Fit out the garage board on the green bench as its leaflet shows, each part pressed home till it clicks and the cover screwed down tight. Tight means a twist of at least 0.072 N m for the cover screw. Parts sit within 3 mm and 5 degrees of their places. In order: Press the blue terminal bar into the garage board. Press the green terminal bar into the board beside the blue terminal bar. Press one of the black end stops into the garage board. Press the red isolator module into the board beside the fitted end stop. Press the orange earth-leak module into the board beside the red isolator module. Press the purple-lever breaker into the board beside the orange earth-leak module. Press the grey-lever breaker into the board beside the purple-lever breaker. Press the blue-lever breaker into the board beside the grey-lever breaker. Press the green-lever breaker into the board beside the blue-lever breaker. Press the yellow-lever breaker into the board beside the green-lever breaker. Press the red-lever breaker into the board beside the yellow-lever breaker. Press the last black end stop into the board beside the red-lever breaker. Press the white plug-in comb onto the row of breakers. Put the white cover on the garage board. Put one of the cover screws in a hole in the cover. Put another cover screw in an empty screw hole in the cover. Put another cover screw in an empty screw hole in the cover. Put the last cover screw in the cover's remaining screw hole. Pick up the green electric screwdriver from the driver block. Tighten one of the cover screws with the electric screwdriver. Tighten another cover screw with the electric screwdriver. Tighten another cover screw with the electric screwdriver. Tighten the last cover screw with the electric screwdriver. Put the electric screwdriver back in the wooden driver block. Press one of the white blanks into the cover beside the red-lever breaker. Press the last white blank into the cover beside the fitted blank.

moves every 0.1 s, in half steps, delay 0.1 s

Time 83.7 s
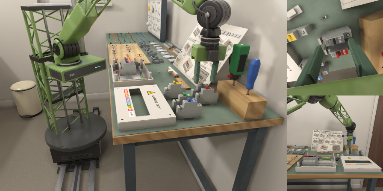C527 R558577425500600500599500516055e477467493

R500532500
R500520500501498498500
R500508500
R500502500500500500500
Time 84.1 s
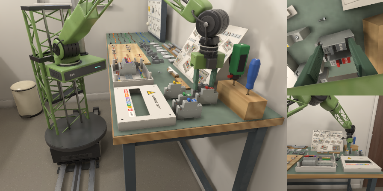C527 R558584426501600500599499516055e478470491

hold
R500500500500500500482
hold
hold
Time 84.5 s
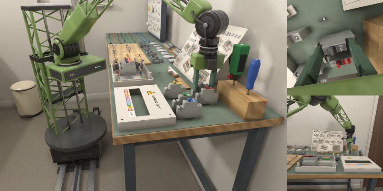C527 R558584426500600500599500516047e478470491

hold
hold
R500500500500500500492
hold
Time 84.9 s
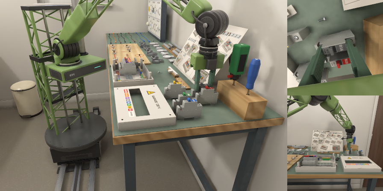C527 R558584426500600500599500516044e478470491

hold
R500484500
R499464502
R493432508
R482410515
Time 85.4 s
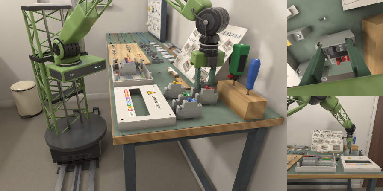C527 R558579426500600500599500516044e476466493

R461402531
R440414549
R422438564
R410466574
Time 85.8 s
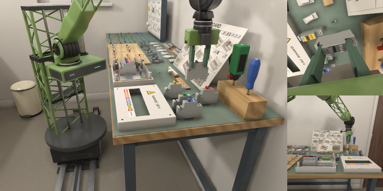C527 R548560434501600500599499516044e463449503

R404490579
R404506580
R404518579
R406526579501498503500
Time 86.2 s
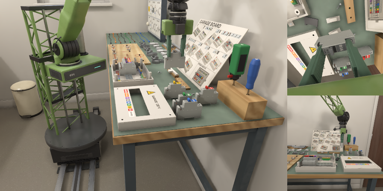C527 R527559451501600500599499516044e449433515

R406530579
R406532579
R405532577
R407534577
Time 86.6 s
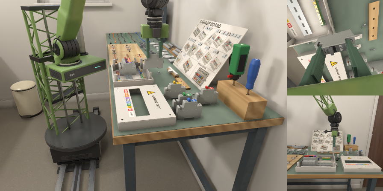C527 R506565469500600500598500517044e438424525

R410536574
R413536571
R428534559
R445530546
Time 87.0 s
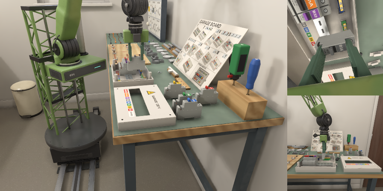C527 R487573485500600500599500517044e430420531

R470528525
R486522510500498500500
R497512503
hold
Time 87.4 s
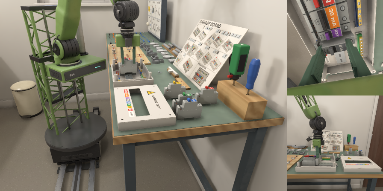C527 R481579490500600500598500518044e431420531

hold
hold
R499510502502500501500
R496518505
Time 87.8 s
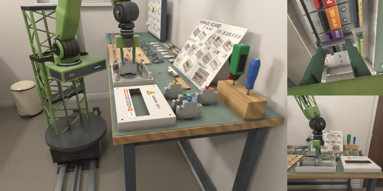C527 R481580490500600500598500518044e431420530

R497524503
R499522502
R502522501
R500526500
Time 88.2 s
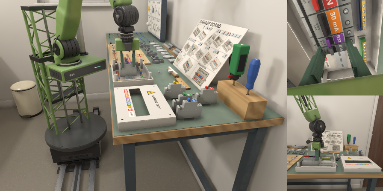C527 R480583490500600500598500518044e433421528

R500528500
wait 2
R500522500
R501514498
R501510498
R500504500500500500511
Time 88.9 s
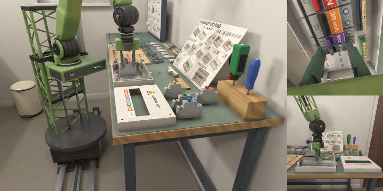C527 R480583490500600500598500518044e433421529

hold
hold
hold
R501504498
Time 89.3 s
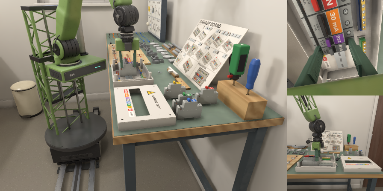C527 R480583491500600500598500518055e433421529

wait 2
R501490498
R501476498
R503466492
R512468479
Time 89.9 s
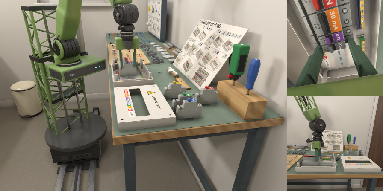C527 R480579490500600500598500518055e430420531

R527478452
R544486429
R555494409
R559496400
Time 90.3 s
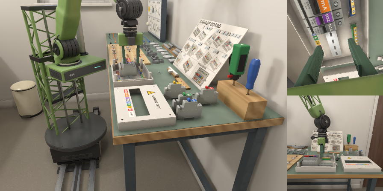C527 R486575481500600501598500518055e432421527

R560498396
R560500396
R560502396
R562502397
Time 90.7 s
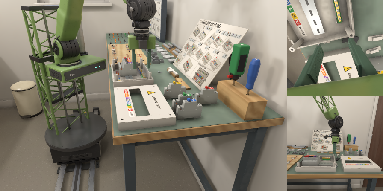C527 R501574455500600501598500518055e442432511

R562502397
R562504397
R562504397
R560504396498502499500
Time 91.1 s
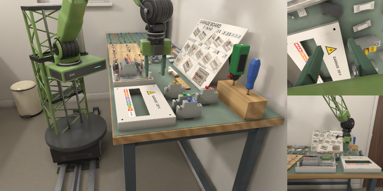C527 R513575435500600501598500518055e449441500

R560502396
R561504399
R560504402
R556504407
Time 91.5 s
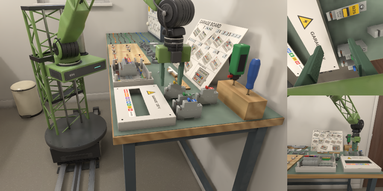C527 R528575410499600501599500517055e460460483

R548502419
R537502437
R525500458
R515500476
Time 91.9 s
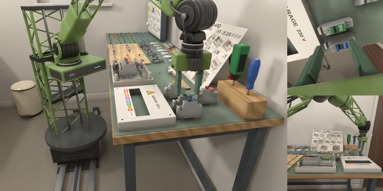C527 R537575395499600501599500517055e465472475

R506500489
R503500497
hold
hold
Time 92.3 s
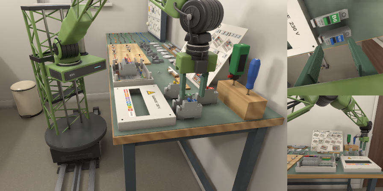C527 R539575392500600500599500517055e466475473

R499510502
R499522504498498499500
R499534502
R499536502
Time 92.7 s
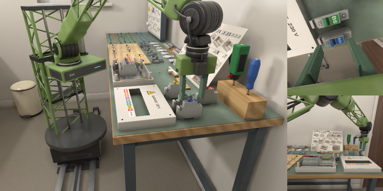C527 R539579392500600500598500518055e466476473

R500532500
R499520502
hold
R500504500
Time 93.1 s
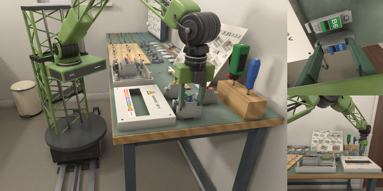C527 R538584392500600500598500518055e467477472

R500502500500500500482
hold
hold
hold
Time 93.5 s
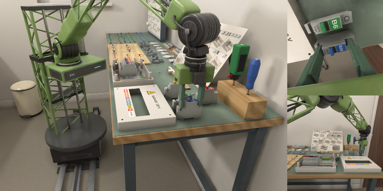C527 R539585392500600500598500518045e467477472

hold
hold
R500500500500500500492
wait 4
R500484500
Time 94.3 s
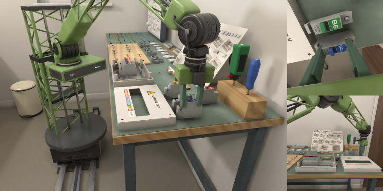C527 R539585392500600500598500518044e467477472

R498462499
R494430504
R490404511
R474390525
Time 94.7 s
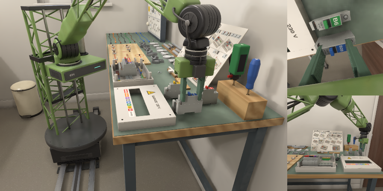C527 R538574393500600500598500518044e464471476

R456396540
R436422560
R420454576502500501500
R411486585
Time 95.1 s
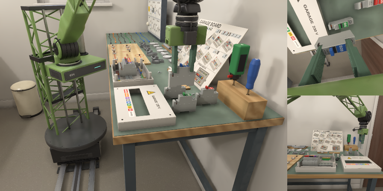C527 R527555404501600499598500518044e452451488

R409508589
R413522590
R416526593
R423528598
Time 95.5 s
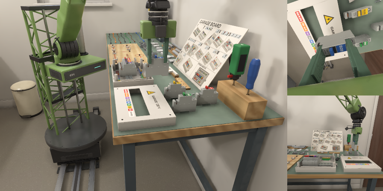C527 R507557423501600500598499518044e439436501

R430528602
R439530608
R445530612
R457530616
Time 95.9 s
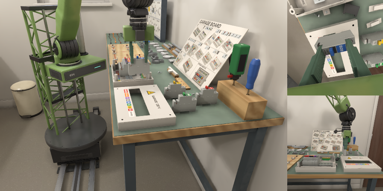C527 R492564446501600499598500518044e431426514

R465532617
R471534617
R473534611
R480534593
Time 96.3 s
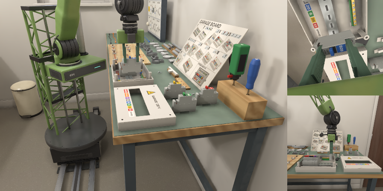C527 R484571472500600499598500518044e429420526

R486534569
R492532540
R496524518
R499514504
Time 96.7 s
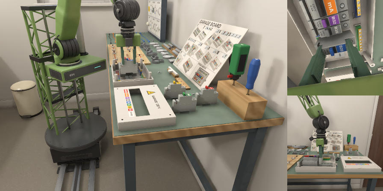C527 R482578485500600500598500518044e431421528

hold
hold
hold
R497506503
R495516509
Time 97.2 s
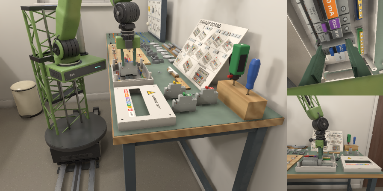C527 R482579485500600500598500518044e432421528

R497522508
R499522502
R500522500
R500524500
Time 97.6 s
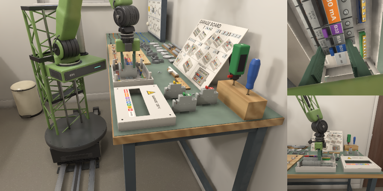C527 R481583486500600500598500518044e434422526

R500526500
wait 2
R500518500
R500512500
R500506500
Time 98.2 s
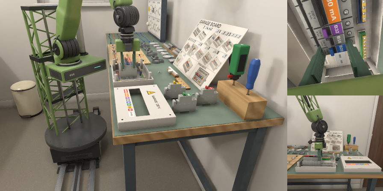C527 R481583486500600500598500518044e434422526

R500502500500500500511
hold
hold
hold
R498502499
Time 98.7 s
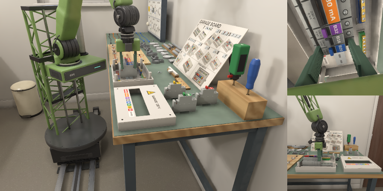C527 R481583486500600500598500518055e433422527

hold
hold
R500488500
R501474498
R502464494500500500500
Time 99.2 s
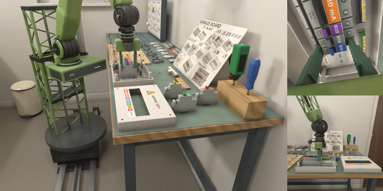C527 R481581486500600500598500518055e432421528

R510464484
R526474463
R544486437
R555494416
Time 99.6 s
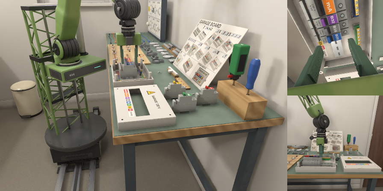C527 R485574480500600500598500518055e431421526

R564496404
R567498401
R568502399
R568502399
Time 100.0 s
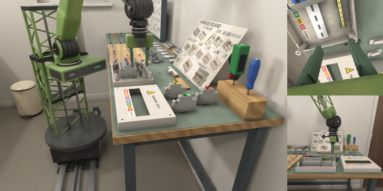C527 R499573459500600501598500518055e440430514

R568504399
R567504401
R567504401
R568504399
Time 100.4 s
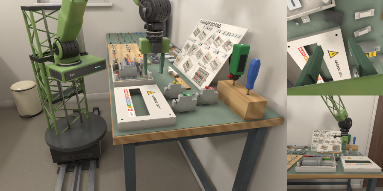C527 R514574437500600501598500518055e450442500

R568504399
R564504402
R560504409
R551504422
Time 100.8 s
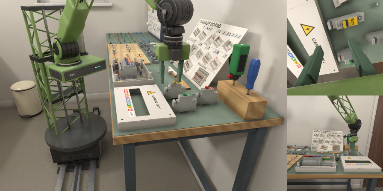C527 R528575415500600501598500518055e459457487

R543504439
R529502459
R517502476
R508500490
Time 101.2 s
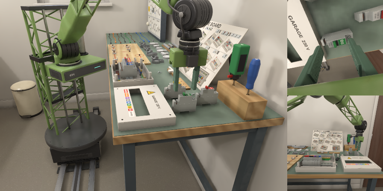C527 R536575404500600500598500518055e464466480

R503500497
hold
hold
R499510502500502500500
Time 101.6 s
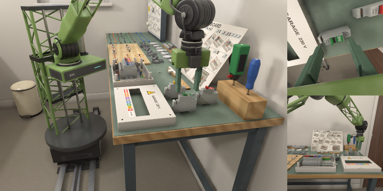C527 R537575403500600500598500518055e464466480

R497522501
R497534501
R499538502
R500532500
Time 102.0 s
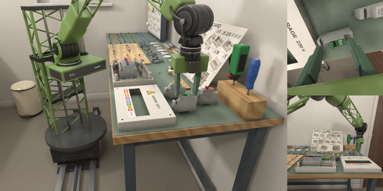C527 R536582403500600500599500517055e465468479

R500522500
hold
hold
R500500500500500500482
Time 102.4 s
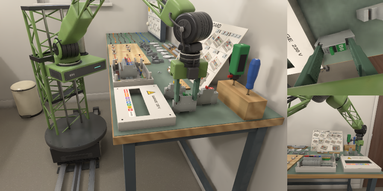C527 R536584403500600500599500517055e466470478

hold
hold
hold
hold
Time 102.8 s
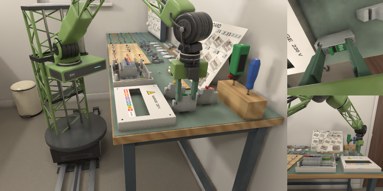C527 R536585403500600500599500517044e466470478

hold
R500500500500500500492
hold
hold
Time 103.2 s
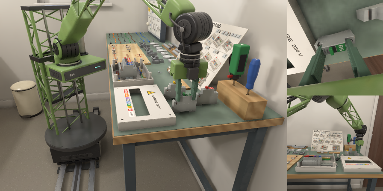C527 R536585403500600500599500517044e466470478

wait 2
R500484500
R499466502
R492440510
R486422523
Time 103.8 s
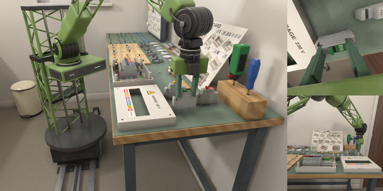C527 R536578404500600500599500517044e464466481

R469416546
R453426568
R440446585
R435468594
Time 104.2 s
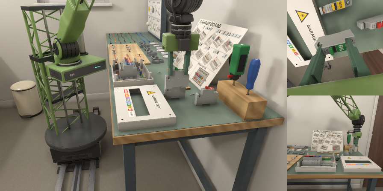C527 R526562418500600500599500517044e454449493

R432484597
R431494599
R431502599
R431508599
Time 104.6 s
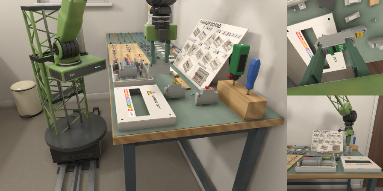C527 R511560439500600500599500517044e443434508

R432512597
R432514597
R432520597
R434524596
